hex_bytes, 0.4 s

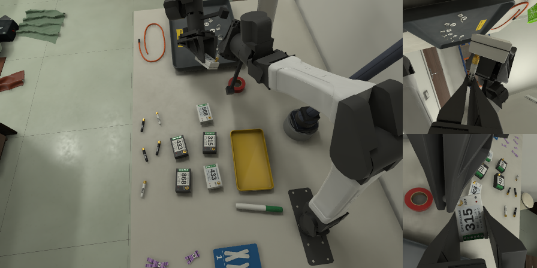R 13 545 525, 7 62 -78, -68 -54 -50, 44. L 53 507 537, -32 34 88, -89 -43 -15, 7. Camera 1477, -2 90 43, 100 2 0

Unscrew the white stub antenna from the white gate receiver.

7F67A87FB62F7BEAEE8B58067F87E44758257F9FFF
